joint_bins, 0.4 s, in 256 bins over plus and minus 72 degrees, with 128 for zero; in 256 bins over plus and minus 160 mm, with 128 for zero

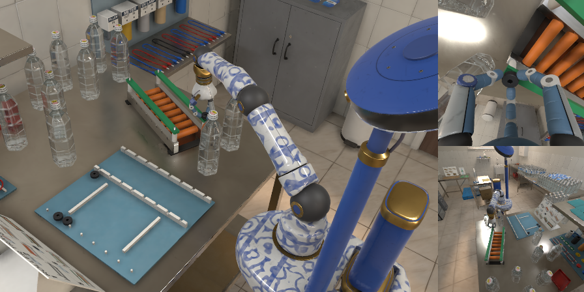R joints 21 56 -12 46 5 82 -7, 604 -278 137, -8 -5 -100, 93 -37 -6, 30, tips 0 -24 146, 18 10 145, -21 12 146. Torso joints 577. Base. Camera -124 909 1200, 36 -66 -66, -83 -55 9

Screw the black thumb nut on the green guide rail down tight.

131 132 138 118 116 137 65 75 128 126 128 131 131 129 127 129 129 128 128 128 128
